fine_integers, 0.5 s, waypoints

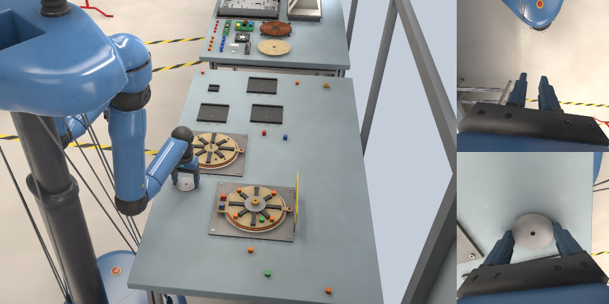R 314 -134 874, 0 0 -100, -54 84 0, 73. L 310 281 891, 0 0 -100, -52 86 0, 25. Base. Camera -521 -1199 2174, 54 54 -65, 71 -71 0
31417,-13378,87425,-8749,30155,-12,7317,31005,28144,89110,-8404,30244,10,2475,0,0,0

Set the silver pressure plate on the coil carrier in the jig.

39526,-10552,91577,-7758,30417,-40,6318,31022,28145,89109,-8404,30245,10,2475,1,-2,3
